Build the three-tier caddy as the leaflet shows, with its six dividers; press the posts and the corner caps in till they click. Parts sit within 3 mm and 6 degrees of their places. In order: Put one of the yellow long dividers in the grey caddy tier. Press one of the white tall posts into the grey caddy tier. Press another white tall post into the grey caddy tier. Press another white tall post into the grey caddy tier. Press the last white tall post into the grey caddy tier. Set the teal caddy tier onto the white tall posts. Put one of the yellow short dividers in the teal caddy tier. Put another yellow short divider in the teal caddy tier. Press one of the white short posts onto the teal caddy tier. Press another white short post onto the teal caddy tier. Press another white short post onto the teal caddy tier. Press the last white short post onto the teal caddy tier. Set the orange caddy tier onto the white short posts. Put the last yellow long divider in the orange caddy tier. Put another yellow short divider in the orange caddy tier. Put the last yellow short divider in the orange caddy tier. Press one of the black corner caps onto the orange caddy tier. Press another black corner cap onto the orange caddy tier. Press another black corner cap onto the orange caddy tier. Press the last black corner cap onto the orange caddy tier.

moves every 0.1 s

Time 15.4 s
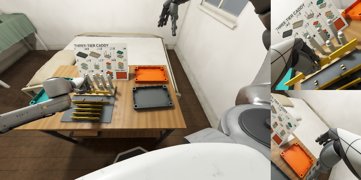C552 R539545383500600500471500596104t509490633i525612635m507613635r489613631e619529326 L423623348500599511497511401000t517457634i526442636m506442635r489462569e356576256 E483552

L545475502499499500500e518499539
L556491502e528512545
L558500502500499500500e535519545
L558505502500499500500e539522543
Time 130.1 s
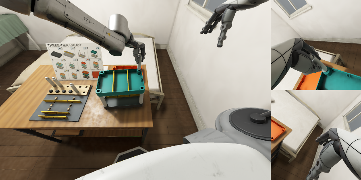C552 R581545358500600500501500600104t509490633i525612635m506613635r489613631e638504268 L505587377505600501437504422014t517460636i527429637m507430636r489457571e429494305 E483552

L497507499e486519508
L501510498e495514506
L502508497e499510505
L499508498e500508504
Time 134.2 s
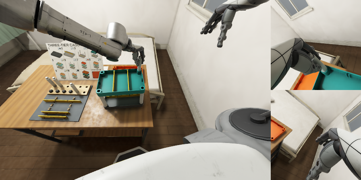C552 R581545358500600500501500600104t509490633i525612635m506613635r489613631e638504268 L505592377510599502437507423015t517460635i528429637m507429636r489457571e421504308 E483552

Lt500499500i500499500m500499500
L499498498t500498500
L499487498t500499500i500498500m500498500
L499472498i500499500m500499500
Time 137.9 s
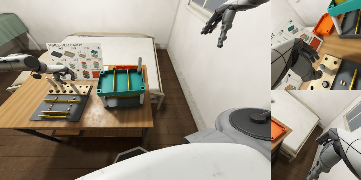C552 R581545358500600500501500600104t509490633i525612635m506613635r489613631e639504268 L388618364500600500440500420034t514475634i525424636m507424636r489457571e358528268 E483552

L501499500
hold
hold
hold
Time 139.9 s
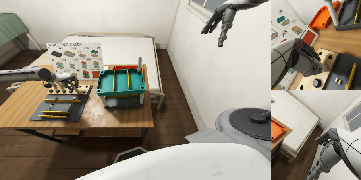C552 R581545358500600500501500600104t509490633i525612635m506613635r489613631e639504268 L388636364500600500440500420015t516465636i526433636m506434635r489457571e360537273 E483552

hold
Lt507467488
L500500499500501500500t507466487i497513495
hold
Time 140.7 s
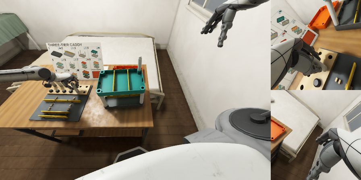C552 R581545358500600500501500600104t509490633i525612635m506613635r489613631e639504268 L388635364500600500440500420014t516462636i527431636m506432635r489457571e360537273 E483552

L500475499
L500458500
L501448499
L500442499e499473488
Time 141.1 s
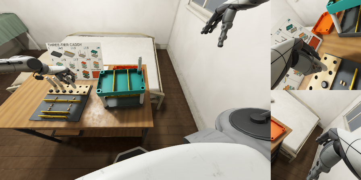C552 R581545358500600500501500600104t509490633i525612635m506613635r489613631e639504267 L388618364500600500440500420014t516462636i527431636m506432636r489457571e359529269 E483552

L500441498e500473489
L502441499e501474489
L506442498e503475491
L517447495
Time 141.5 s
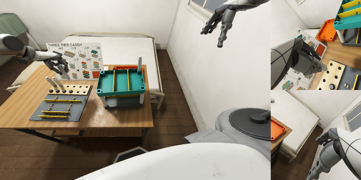C552 R581545358500600500501500600104t509490633i525612635m506613635r489613631e639504268 L390595364500600500440500420014t516462636i527431636m506432636r489457571e359517264 E483552

L531455492499501500500
L544470490
L552485488e512478506
L556495487500501500500e515479511
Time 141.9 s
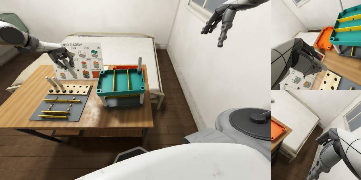C552 R581545358500600500501500600104t509490633i525612635m506613635r489613631e639504268 L408584360500600499439499421014t516462636i527431636m506432636r489457571e362507262 E483552

L557499487
L558500487499501500500
L558500486499501500500
L557500486500502500500e521486520
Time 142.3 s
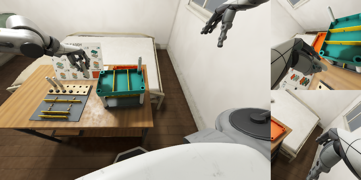C552 R581545358500600500501500600104t509490633i525612635m506613635r489613631e639504268 L432584355498600498438498422014t516462636i527431636m506432636r489457571e369500268 E483552

L556500486
L556500487500501500500
L557501487
L557501486500501499500
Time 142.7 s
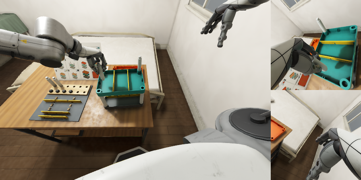C552 R581545358500600500501500600104t509490633i525612635m506613635r489613631e639504268 L456585350497600498437497422014t516462636i527431636m506432636r489457571e377497277 E483552

L556500486500501499500
L556499487e528502529
L557500486500501500500
L557500486
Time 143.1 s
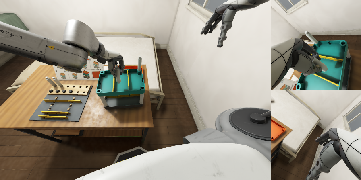C552 R581545358500600500501500600104t509490633i525612635m506613635r489613631e639504268 L479585345497600498436497423014t516462636i527431636m506432636r489457571e388498289 E483552

L556500487500502500500
L556500487
L555500487e543501524
L548501488500501499500
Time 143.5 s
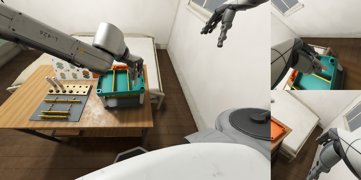C552 R581545358500600500501500600104t509490633i525612635m506613635r489613631e639504268 L502585340497600498435496424014t516462636i527431636m506432636r489457571e405499300 E483552

L538501490
L520501494
L506500497500500500500
hold
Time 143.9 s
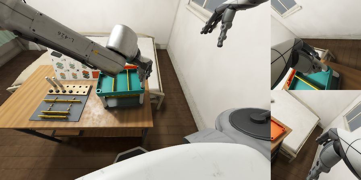C552 R581545358500600500501500600104t509490633i525612635m506613635r489613631e638504268 L510586338497600497434496425014t516462636i527431636m506432636r489457571e413499304 E483552

hold
hold
hold
L499501498502500498500
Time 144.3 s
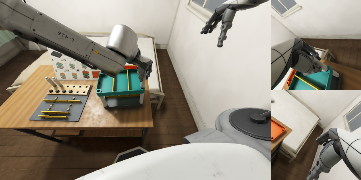C552 R581545358500600500501500600104t509490633i525612635m506613635r489613631e638504268 L510586338497600497434496425014t516462636i527431636m506432636r489457571e413499304 E483552

L498503498504500496500
L497505498
L498506498
L500508498
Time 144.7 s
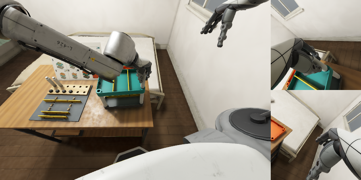C552 R581545358500600500501500600104t509490633i525612635m506613635r489613631e639504268 L510588338500600501434501425014t516462636i527431636m506432636r489457571e410505305 E483552

L500509498
L499506499
L499502499
hold
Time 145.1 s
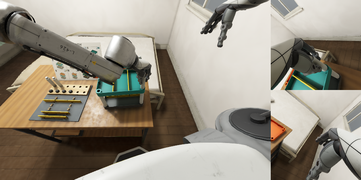C552 R581545358500600500501500600104t509490633i525612635m506613635r489613631e638504268 L510591338500600501434500425014t516462636i527431636m506432636r489457571e410507306 E483552

hold
L499504499
L499509499
L499511499
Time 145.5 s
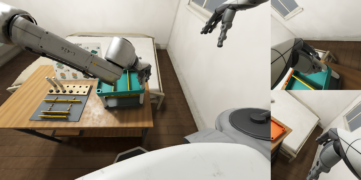C552 R581545358500600500501500600104t509490633i525612635m506613635r489613631e638504268 L510592338500600501434501425014t516462636i527431636m506432635r489457571e410508307 E483552

L499513499
L499513499
L499512499e503506503
L499506499
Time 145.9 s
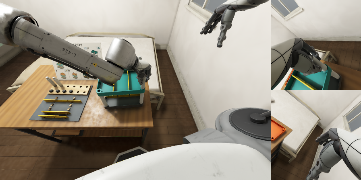C552 R581545359500600500501500600104t509490633i525612635m506613635r489613631e639504269 L510592339501600501434502425014t516462636i527431636m506432635r489457571e410509308 E483552

L499501499t504482493
L499500499t504478490
Lt505474489
Lt507467485
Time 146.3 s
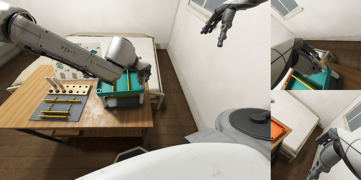C552 R581545358500600500501500600104t509490633i525612635m506613635r489613631e638504268 L510592338500600501434501425014t516463635i527432635m506433635r489457571e410507307 E483552

Lt507464483
Lt506472489i498511497m500509497
Lt502491498i499504499m500504499
Lt500501501i500501500m500501500
Lt500502500i500500499m500500499
L499498498
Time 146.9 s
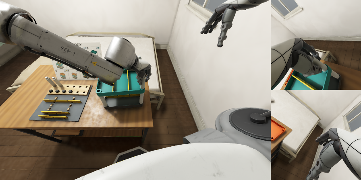C552 R581545358500600500501500600104t509490633i525612635m506613635r489613631e638504268 L510592338500600501434501425018t516465635i528430635m506431635r489457571e410508307 E483552

L499486498t500501500i499499500m500499500
L499470499t500503499i499497500m500497500
L499456498t499508499i499494500m500493500e503461482
L496454498t498510499i499492500m500491500e502459478
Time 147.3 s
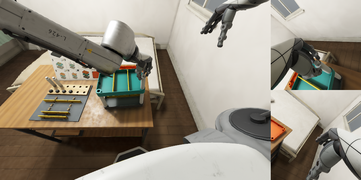C552 R581545358500600500501500600104t509490633i525612635m506613635r489613631e638504268 L509579338500600501434501425028t515470634i527425635m506426635r489457571e410499302 E483552

L478470503500495500500t499507500i499495500m501495500e488475479
L458492509500490500500i499499500e472496483
L445508512500488500500i500502500m501502500e464509486
L444512513500488500500i500503500e464512487
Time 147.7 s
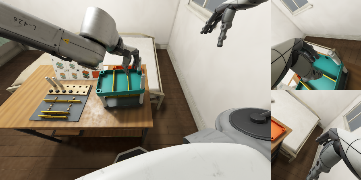C552 R581545358500600500501500600104t509490633i525612635m506613635r489613631e638504268 L492576342501600501445501417035t514475635i526423635m507424635r489457571e400494294 E483552

L445513512500487500500t500499500m500501500e466513487
L447513511500487500500
L447514510500488501500
L445514511500488501500
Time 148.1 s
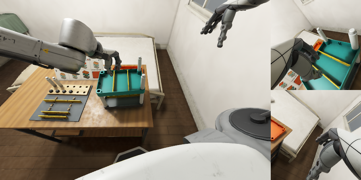C552 R581545358500600500501500600104t509490633i525612635m506613635r489613631e638504268 L470582347500600501460501408033t514474635i526424635m507424635r489457571e386500288 E483552

L445513512500487500500e473512482
L445513512500487500500
L446513511500487501500
L446513511500488501500
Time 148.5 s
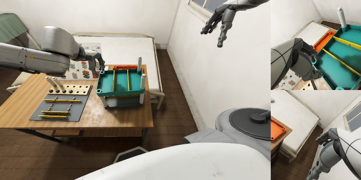C552 R581545358500600500501500600104t509490633i525612635m506613635r489613631e639504268 L448588353500600500478501402033t514474635i526424635m507424635r489457571e375505280 E483552

L446513512500488500500
L446513512500488500500e484511485
L446514511500487500500e486509486
L446513511500487501500e487510487
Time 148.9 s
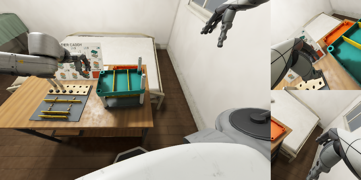C552 R581545358500600500501500600104t509490633i525612635m506613635r489613631e639504268 L426594358501600500496500400033t514474635i526424635m507424635r489457571e367510273 E483552

L446513511500487501500e488511489
L446513512501488500500e490511491
L445513512501488500500
L445513511500487501500
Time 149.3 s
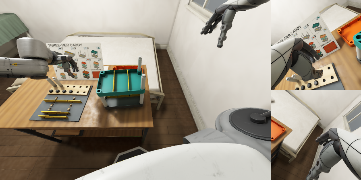C552 R581545358500600500501500600104t509490633i525612635m506613635r489613631e639504268 L404600364501600500513500401033t514474635i526424635m507424635r489457571e362515268 E483552

L446513511500487501500
L446513512501487500500
L446513512501488500500e497510500
L446513511501488501500e500509505
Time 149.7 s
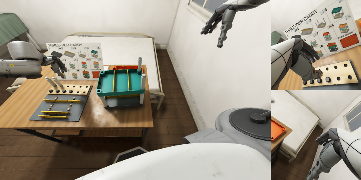C552 R581545358500600500501500600104t509490633i525612635m506613635r489613631e639504268 L381605369501600500531500405033t514474635i526424635m507424635r489457571e360519267 E483552

L447512512501487501500
L447512512500487501500
L447513512500487500500
L447512512501488500500
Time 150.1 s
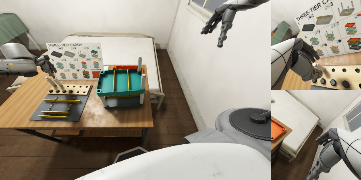C552 R581545358500600500501500600104t509490633i525612635m506613635r489613631e639504268 L359611374501600499548499412033t514474635i526424635m507424635r489457571e360524269 E483552

L447513511501488501500e505516515
L448513511501488501500e508516520
L456513510501489501500
L467511508501492501500
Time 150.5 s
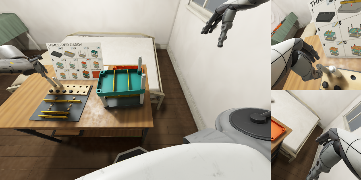C552 R581545358500600500501500600104t509490633i525612635m506613635r489613631e639504267 L339617379501600500561499421033t514474635i526424635m507424635r489457571e362530275 E483552

L482506504500495501500
hold
hold
L501499499
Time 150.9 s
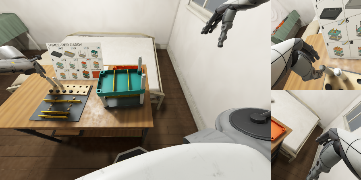C552 R581545358500600500501500600104t509490633i525612635m506613635r489613631e639504267 L336618379501600500563499422033t514474635i526424635m507424635r489457571e363532277 E483552

L501501499
L501511499
L502521499500501501500
L502531499
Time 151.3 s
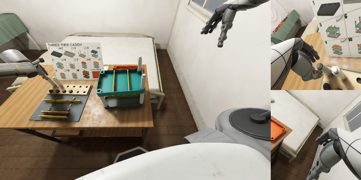C552 R581545358500600500501500600104t509490633i525612635m506613635r489613631e639504267 L337624380500600500562500422033t514474635i526424635m507424635r489457571e363535278 E483552

L501534499
L500531499e504523507
L500523499e504517506
L500512499e503510504
